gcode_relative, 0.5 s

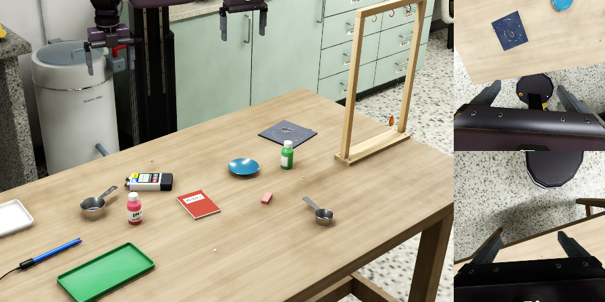R 399 -259 210, 0 0 -100, 0 100 0, 110. L 488 117 294, 0 0 -100, 0 -100 0, 110. Base. Camera 2110 -613 922, -80 34 -50, 38 92 1

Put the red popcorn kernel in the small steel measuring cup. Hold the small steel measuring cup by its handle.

T1 G91 G1 X1.2 Y-0.8 Z-0.7
T2 G91 G1 X1.6 Y-1.2 Z-0.9
M100 (base) 62.4 -56.9 5.1
